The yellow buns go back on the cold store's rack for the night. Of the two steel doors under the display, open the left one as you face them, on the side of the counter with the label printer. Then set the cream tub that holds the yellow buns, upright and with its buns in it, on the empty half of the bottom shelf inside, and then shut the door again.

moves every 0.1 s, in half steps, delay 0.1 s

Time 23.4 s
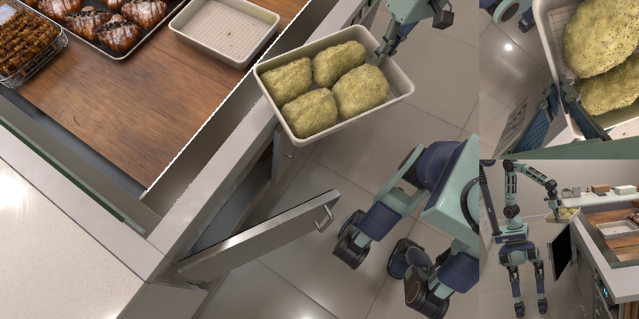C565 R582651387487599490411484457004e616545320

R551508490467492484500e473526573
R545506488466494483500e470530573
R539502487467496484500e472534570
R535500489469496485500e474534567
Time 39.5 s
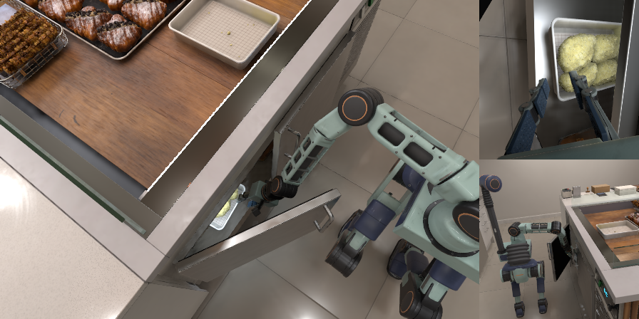C565 R492800349452587510416451523040e573667371

R536412506500492504500e553424521
R527412505502496504500e541418507
R524412503502500504500e539422501
R522402502501504506500
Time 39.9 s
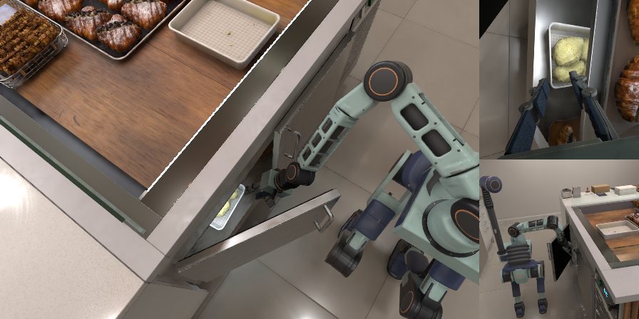C565 R500781350448585509417447519040e584650374

R523398501501508506500
R520398494500512507500
R520394487502514508500e540418473
R522396481505518508500e534422465
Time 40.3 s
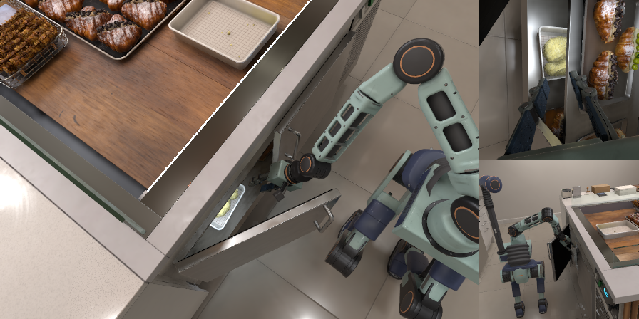C565 R504761350445582512421443524040e591636372

R522398473505524508500e526422455
R521398466505526510500
R520404461505528510500
R522406455508530510500e500428425
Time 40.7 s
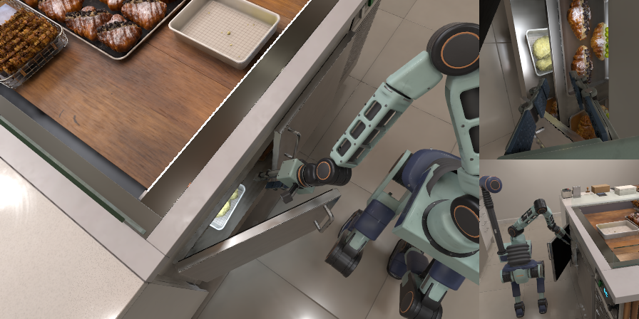C565 R509738344442578524430437534040e598618362

R524410447508532510500e496434417
R528416437508532510500e490440411
R531424432508532510500e484450409
R538436425511532509500e471464411
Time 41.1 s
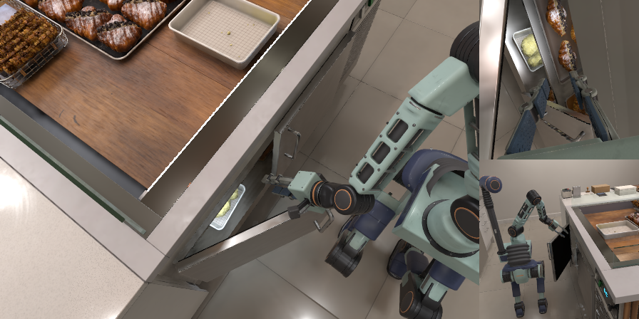C565 R515716331444571544446429546040e597601340

R543450416511532509500e452484422
R547480414509530508500e420514440
R552508414508530505500e392536439
R549540422508528503500e374558430
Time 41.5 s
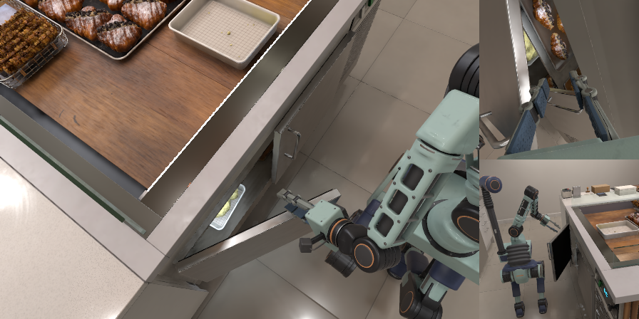C565 R525708312452564560462423551040e582602325

R545564432508524503500e369576422
R538580448506520502500e382586425
R529578466505518503500e408582435
R518564483503514502500e438566456
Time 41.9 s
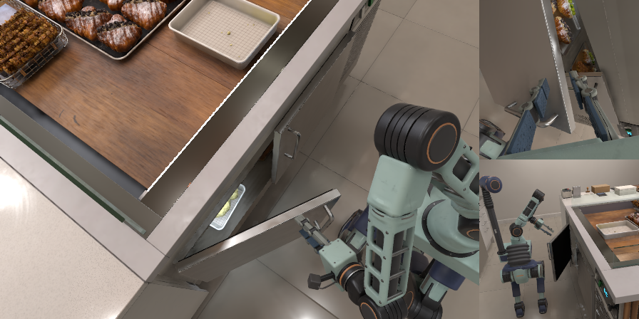C565 R533719300461559571472419552040e562615312

R509542494e466542479
R503522499498502499500
R500508500498502499500
hold
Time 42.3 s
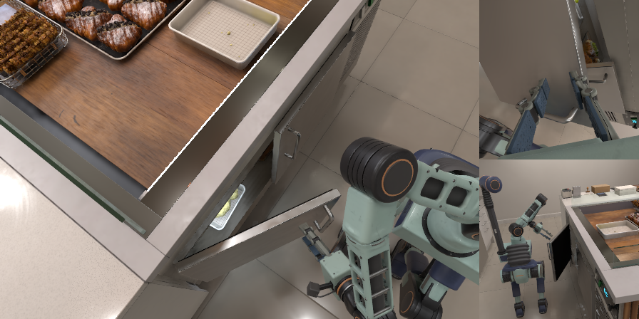C565 R536730298465557574476418552040e552625306

hold
R496508507
R492516516
R490522524
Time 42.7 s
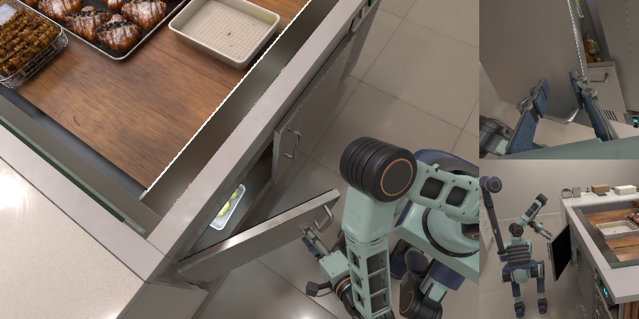C565 R535730299466557574476418552040e552625306

R487522528
R486516529500498500500
R486508529500496500500e503500525
R484504537500492500500e509494534
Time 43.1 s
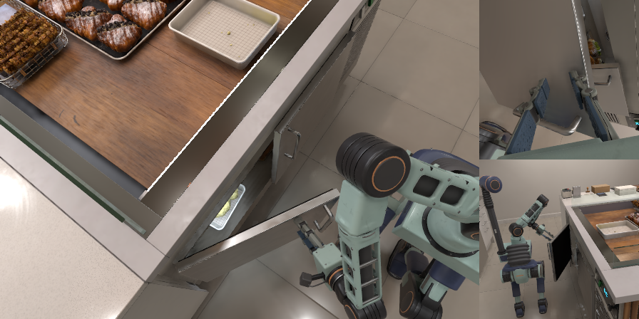C565 R533735305465557574476418552040e551627309

R480502547500490500500e518486540
R474500557500488500500e526480545
R466500561500484500500e530476550
R461500565500484500500e532476551
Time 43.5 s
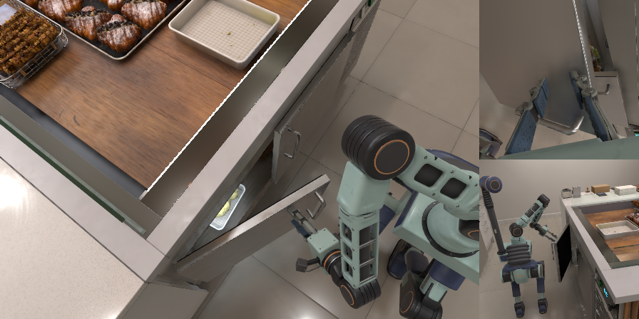C565 R528735314460557572472418550040e555625317

R458500563500484500500e533478549
R455500559499484502500e535482546
R455500557499484502500e533484542
R457500549500486500500e528488534
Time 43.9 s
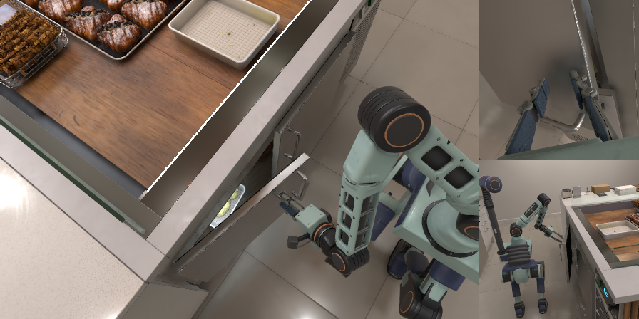C565 R518735330451557566466418546040e563619330

R463500540500490500500e522490526
R473500528500492500500e516494520
R478498519500494500500
R482500517500494500500
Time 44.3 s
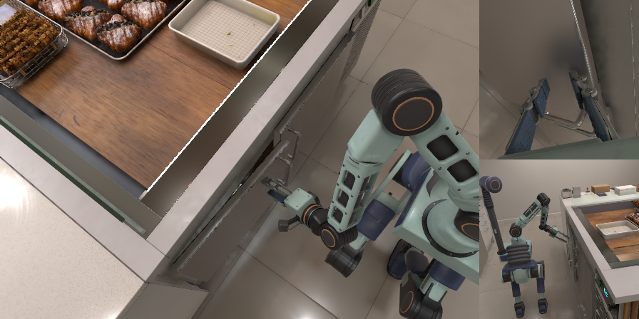C565 R511735338447557562462418543040e567618334

R485500512
R489500510499496502500
R490500508
hold
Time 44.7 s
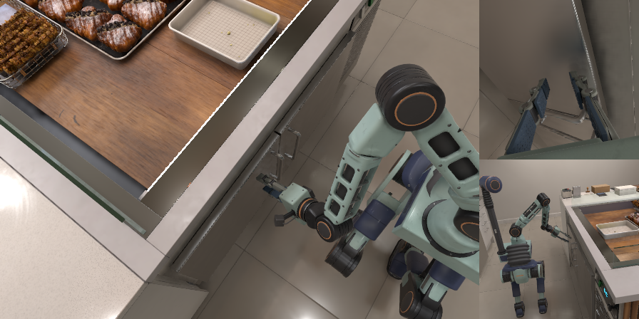C565 R508735341444557560461418542040e568618336

R497500501
hold
hold
R508498491498500496530
R517498480494498494500
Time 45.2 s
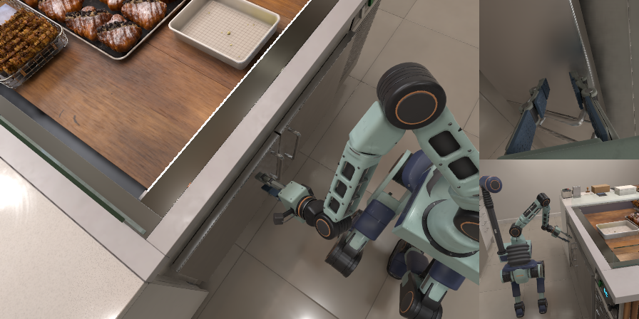C565 R507735342444558560461418542040e569617336

R530494467489498491500
R539494456487498487500e531466489
R545492451486498484500e535464486
R543492454486498484500e537464483
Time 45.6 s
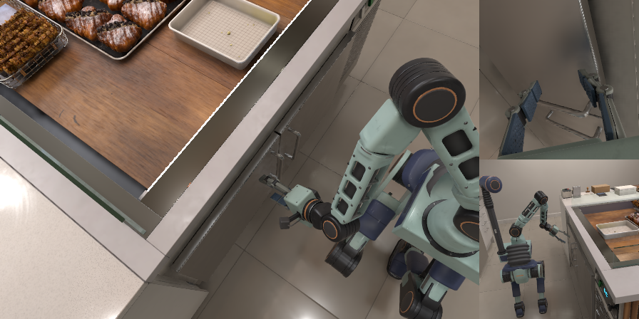C565 R513734335447565555455424547070e573612334

R533494462489498488500
R522498476493500493500
R512500489496500495500
hold
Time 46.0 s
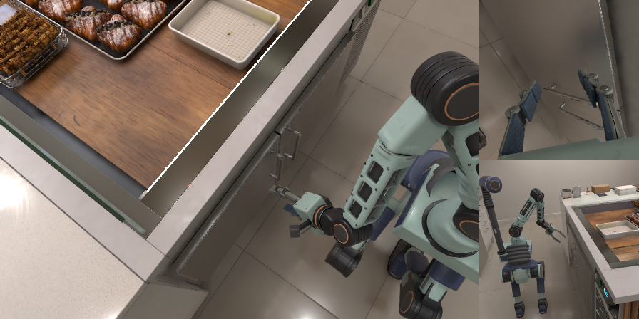C565 R520733327452573548449432553070e579606331

hold
hold
hold
hold
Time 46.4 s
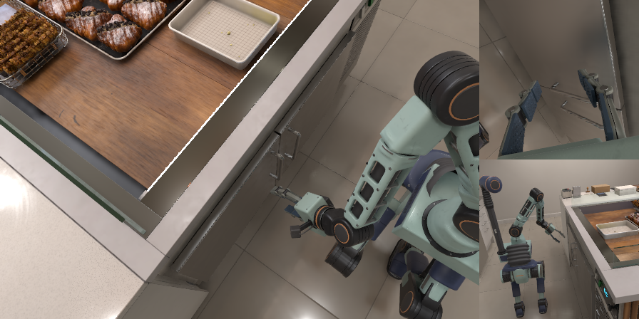C565 R521733326453574548448433553070e580606330

hold
hold
hold
hold
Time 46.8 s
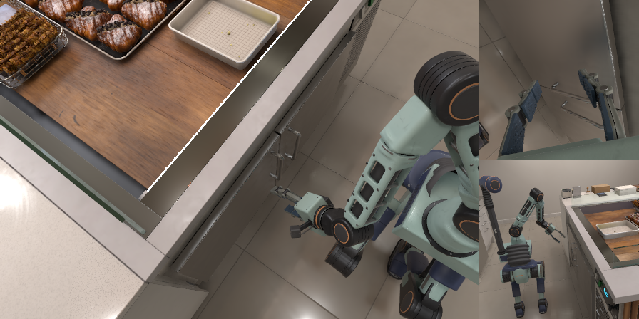C565 R521733326453574548448433553070e580606331

hold
hold
hold
hold
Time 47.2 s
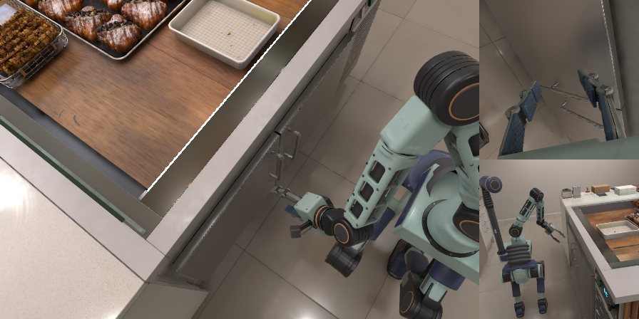C565 R521733326453574548448433553070e580606331

done
